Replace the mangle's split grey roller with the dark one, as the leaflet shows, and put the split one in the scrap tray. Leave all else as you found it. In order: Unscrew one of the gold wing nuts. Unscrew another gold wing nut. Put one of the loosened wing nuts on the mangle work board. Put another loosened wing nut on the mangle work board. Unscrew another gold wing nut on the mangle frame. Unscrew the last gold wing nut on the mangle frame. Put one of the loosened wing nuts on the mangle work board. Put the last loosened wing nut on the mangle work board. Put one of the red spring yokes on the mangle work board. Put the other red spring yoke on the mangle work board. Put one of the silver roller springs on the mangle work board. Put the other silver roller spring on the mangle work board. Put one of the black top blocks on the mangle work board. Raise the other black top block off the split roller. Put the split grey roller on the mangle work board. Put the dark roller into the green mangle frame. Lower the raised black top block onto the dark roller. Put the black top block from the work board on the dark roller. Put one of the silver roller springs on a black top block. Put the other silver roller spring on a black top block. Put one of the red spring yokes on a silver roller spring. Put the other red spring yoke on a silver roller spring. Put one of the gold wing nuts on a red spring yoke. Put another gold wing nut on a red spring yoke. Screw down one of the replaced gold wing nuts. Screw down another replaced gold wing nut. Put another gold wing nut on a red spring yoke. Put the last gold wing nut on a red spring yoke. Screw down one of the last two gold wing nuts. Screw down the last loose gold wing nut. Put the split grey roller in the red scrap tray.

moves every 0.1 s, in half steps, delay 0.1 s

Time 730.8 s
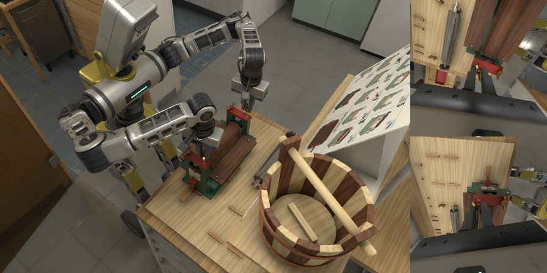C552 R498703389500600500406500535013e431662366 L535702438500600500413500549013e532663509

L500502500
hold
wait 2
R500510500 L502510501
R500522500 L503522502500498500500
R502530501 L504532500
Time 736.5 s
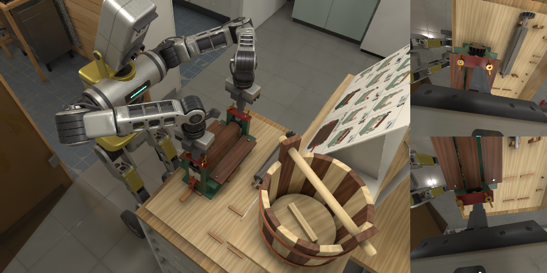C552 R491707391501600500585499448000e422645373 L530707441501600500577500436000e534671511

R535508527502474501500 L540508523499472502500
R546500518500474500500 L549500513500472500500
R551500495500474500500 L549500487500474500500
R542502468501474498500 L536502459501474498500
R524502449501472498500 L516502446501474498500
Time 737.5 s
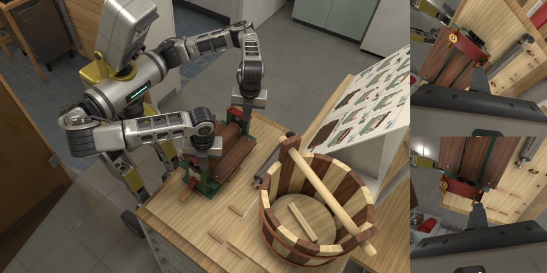C552 R496709384500600500600500497000e426652369 L533709434500600500599500483000e534670504

R484498554500472500500 L493500555500474500500
R516500553500472500500 L523500548499472502500
R539500542500474500500 L545500534501472503500
R551502509502474501500 L553500503502472501500
R552502482502472501500 L551502476501472498500
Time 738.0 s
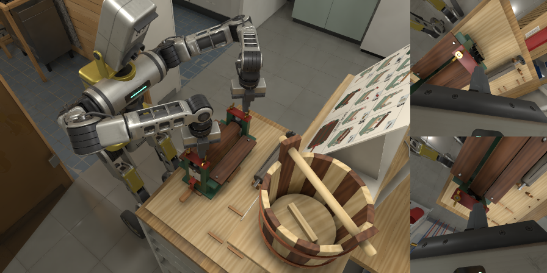C552 R497709395500600500597500523000e428652371 L536709444499600500600501509000e534671514

R535502461500472500500 L529502455501474498500
R509500446498474499500 L501500446500474500500
R480500449499474497500 L473500454500474500500
R456502465500474500500 L452502471500474500500
R446500491499474502500e453492477 L445500500498474499500e495486508
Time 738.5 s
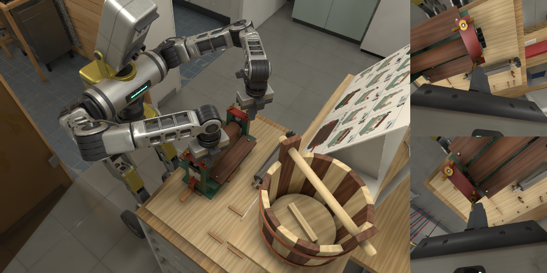C552 R501710385500600500588500548000e431656369 L538709434499600501594500535000e534669504

R449500520500474500500 L453498529498472499500
R471500545500472500500 L477498550500472500500
R496500557500472500500 L505500555502474501500
R525500547500474500500 L532502542499474502500
R545500529502474501500 L551502521500472500500
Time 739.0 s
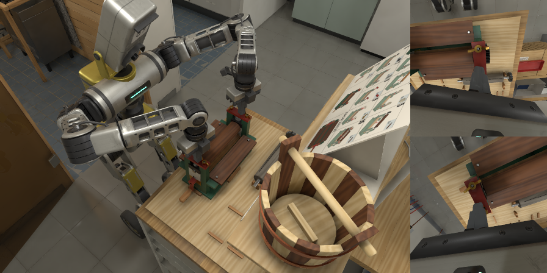C552 R494710393500600500571500570000e427655368 L533709443500600499580501560000e533669514

R554500501500472500500 L554502494502472501500
R549502472500472500500 L543502466500474500500
R526502452500474500500 L518502450501474498500
R498502444500474500500 L490500446501472498500
R469500456501474498500 L463500462498472499500
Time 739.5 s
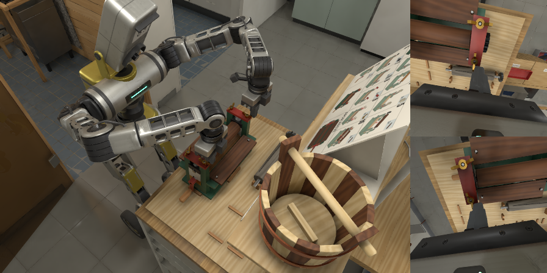C552 R503710388499600500552500585000e434659370 L541710437499600501564500577000e534669508

R450500475500474500500 L445500481498474499500
R449500505500472500500 L447498511500474500500
R457500534500472500500 L461498539500474500500e497490538
R479500551500474500500 L488500552500472500500
R507498555500474500500 L517500551499472502500
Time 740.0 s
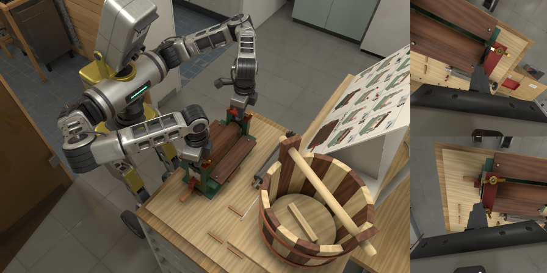C552 R492710388500600500528500596000e424659363 L530710438500600500542500591000e533666508

R535500542499472502500 L541502536501474503500
R552500522500472500500 L555500514502474501500
R541490507500474500500 L542490501501472498500
R517480499500474500500 L519480496501472498500
R493480481500472500500 L492480483500474500500
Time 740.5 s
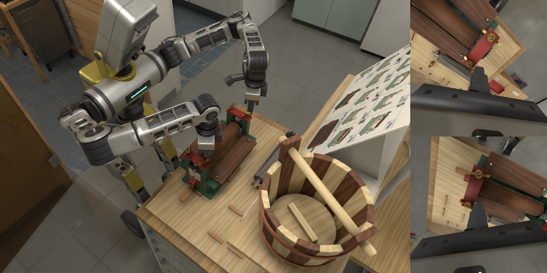C552 R501708395500600500503500600000e433660369 L540708444500600500516500599000e533667515

R480486461501474498534e474498481 L472486465500474500534
R484496466501484498500 L477494469501482498500
R494500487500494500500
L502502501
hold
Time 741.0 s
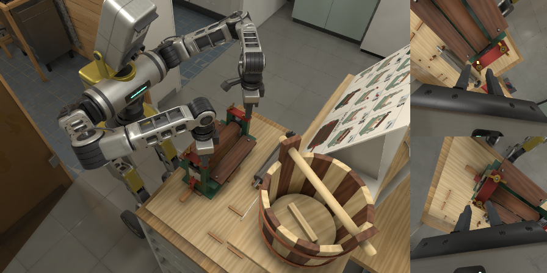C552 R498706389500600500487500599034e430659366 L536706438500600500501500600034e532664509

hold
L498500499
hold
hold
R498512499500492500500 L500512500
R498524499500486500500 L500524500
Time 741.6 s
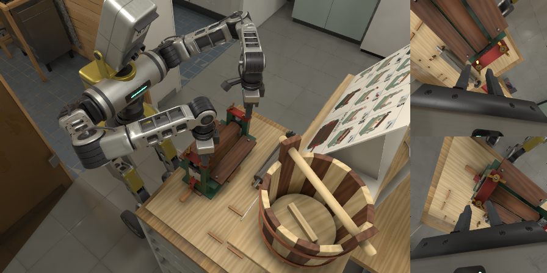C552 R498706389500600500487500599034e430659367 L536706439500600500501500600034e532664509

R501528498 L502528501
R500524500 L500524500
R499514502 L500514500
R500504500
hold
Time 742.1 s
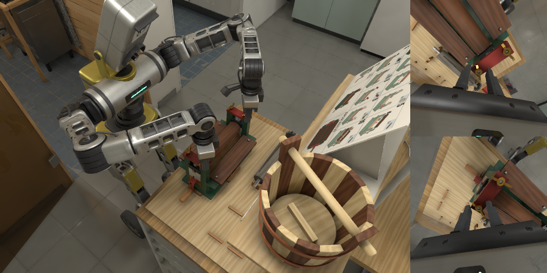C552 R498712389500600500481500598034e430662365 L536712439500600500501500600034e533667510

R500500500500500500466 L500500500499498502466
hold
L500500500500500500500
hold
R500500500500506500500 L498500499500508500500
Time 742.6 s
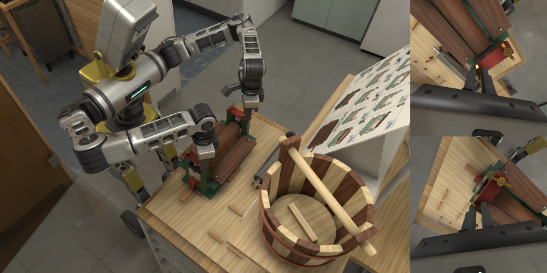C552 R498712389500600500481500598013e430662365 L536712439500600500500500600013e533667510

R500500500500540500500 L500500500500540500500
R501500498500578500500 L500500500500576500500e501502498
R501500498500594500500 L500500500500592500500
R501500498500596500500 L500500500500594500500
R501500498500596500500e495478511 L500500500500594500500
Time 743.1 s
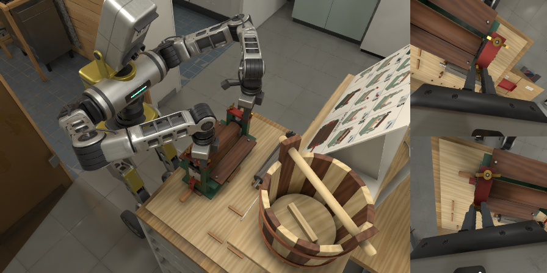C552 R498712389500600500538500593013e429659366 L536712439500600500555500584013e534668510

R501500498500596500500 L500498500500594500500
R499500497500598500500 L500498500500594500500
R499500497500598500500 L500498500500596500500
R499500497500596500500 L500498500500596500500e501506498
R499500497500596500500 L500498500500594500500
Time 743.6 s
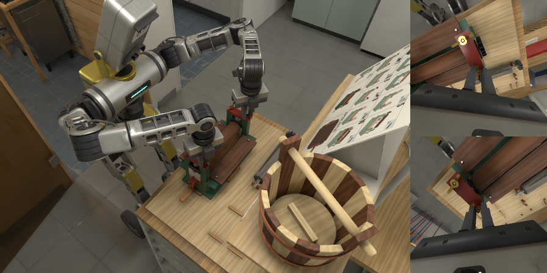C552 R498712389500600500597500526013e428654369 L536712439500600500600500509013e535671509

R499500497500598500500 L500498500500594500500
R499500497499598502500e497472519 L500498500500594500500
R499500497499596502500 L500498500500594500500
R499500497499592502500 L500498500500590500500
R498500499500568500500 L501498498502566501500
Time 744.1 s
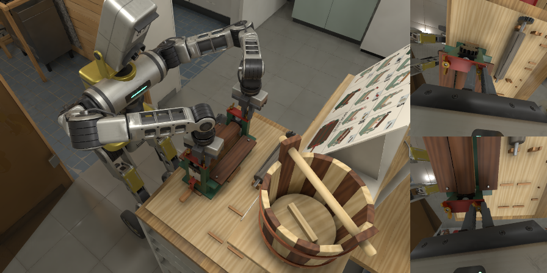C552 R498712389500600500579500439013e428648374 L536712439500600500570500428013e535674509

R498500499500540500500 L501498498500538500500
R498500499500518500500 L501498498500518500500
L500498500500508500500
R498500499499504502500
hold
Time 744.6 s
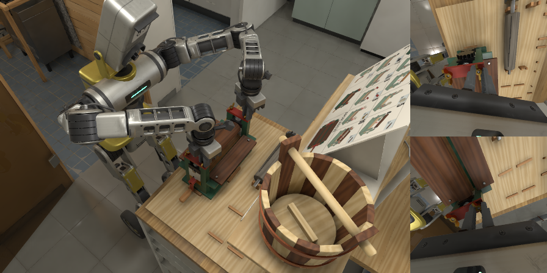C552 R498712389500600500562500422013e428647375 L536712439500600500550500413013e536675508

hold
R498500499500504500521 L501498498500502500521
hold
hold
L498500499500502500500
R498500499499502502500
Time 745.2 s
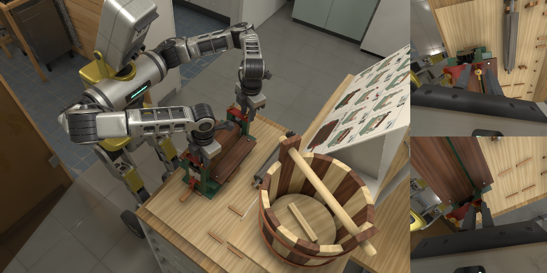C552 R498712389501600500562500421013e427647375 L536712439500600500549500413034e536675508

hold
hold
hold
R500494500 L500492500
R500486500 L500474500
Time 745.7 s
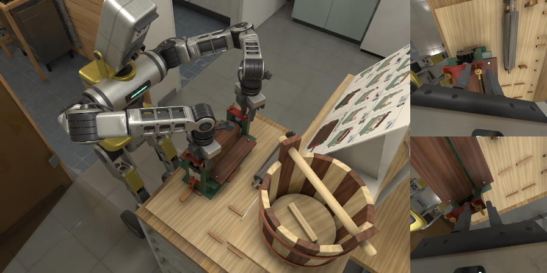C552 R498712389500600500561500421034e428647375 L536712438500600500549500413034e536675508

R500474500 L507458497e490468493
R500460500 L519450489500498500500e485454486
R491448499500496500500 L541472477500490500523e491472470
R478440498500488500500 L562522464500484500500
R462444492500476500500 L572564459500480500500
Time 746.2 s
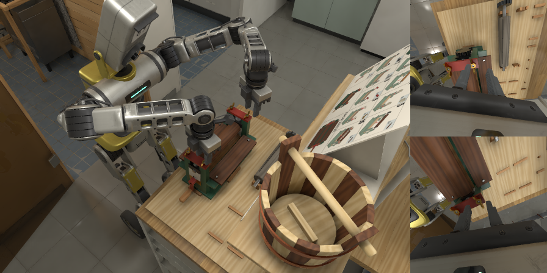C552 R496701389500600500563500422034e424643376 L543703435500600500553500415057e534669502

R447454490500464500500 L569578459501478498500
R436466489500456500500 L563582462499476497500
R429480488500450500500 L558588466498476499500
R434494488500450500500 L552592472498476499500
R443506492501454503500 L542594475501476498500
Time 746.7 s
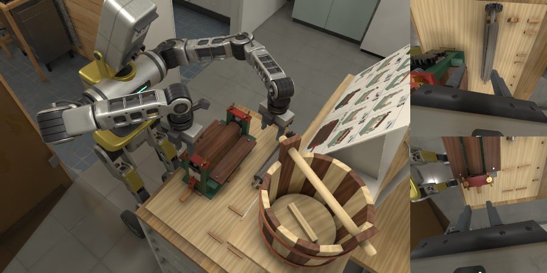C552 R482692386501600500585499448034e411642371 L559723425499600500569501427057e535677492

R458512494501466503500 L528582482500480500500
R478516498500478500500 L514560493498486499500
R491512499500488500500 L506534499
L501514498
R500502500
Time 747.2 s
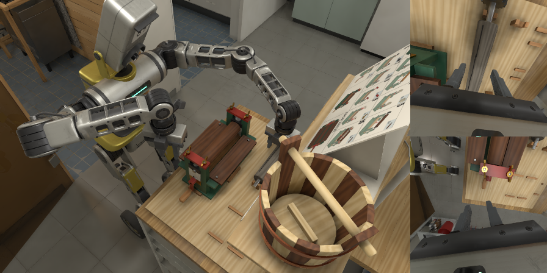C552 R472695385500600500597500475034e403645365 L566742421500600500579500439057e535686486

L500500500
hold
L500500500500498500500
L500500500
hold
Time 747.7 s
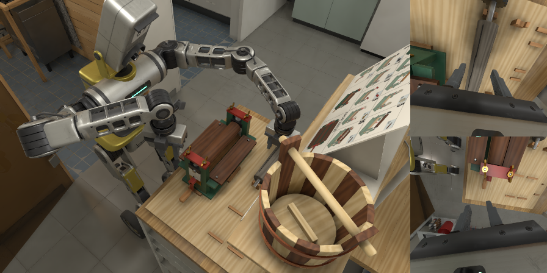C552 R472695385500600500597500474034e403645365 L566742421500600500579500439057e535686486

hold
L502512501
L502530501
L502548501
L502558501
L500550500
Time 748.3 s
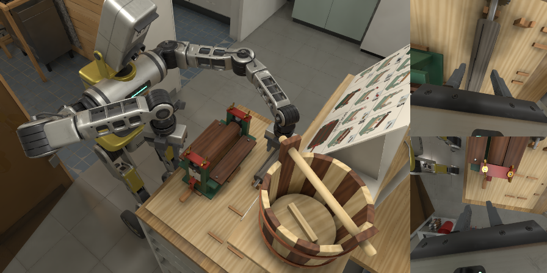C552 R472695385500600500597500474034e403645365 L566750421500600500579500439057e535691486

L500534500
L500516500
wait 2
L498498499500500500460
L500498500500500500460
L500500500500500500460
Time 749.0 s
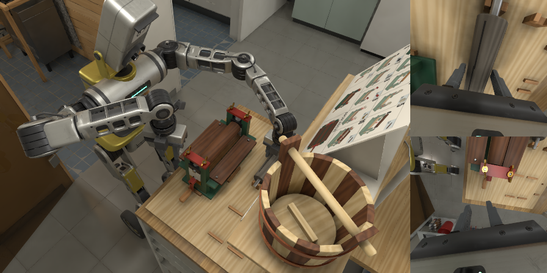C552 R472695385500600500597500474034e403645365 L566756421500600500579500439057e535693486

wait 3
L500500500500500500460
L500500500500500500490
L500500500500500500490
L500500500500500500490
hold
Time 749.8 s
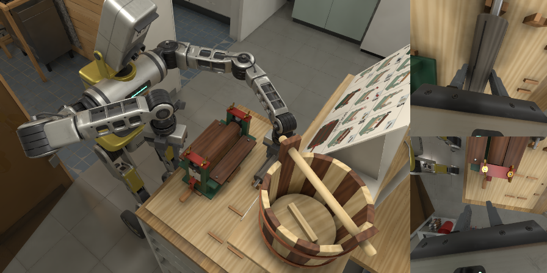C552 R472695385500600500597500474034e403645365 L566756421500600500579500439047e535693486

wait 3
L500488500
L500472500
L500442500
L497418505e499454513
L492400516
L487394527
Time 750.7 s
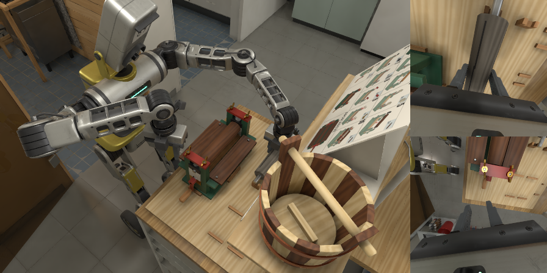C552 R472695385500600500597500474034e403646365 L566746422500600500579500439047e535687487

L484398535
L483402541
L481406545
L478408548
L475410553
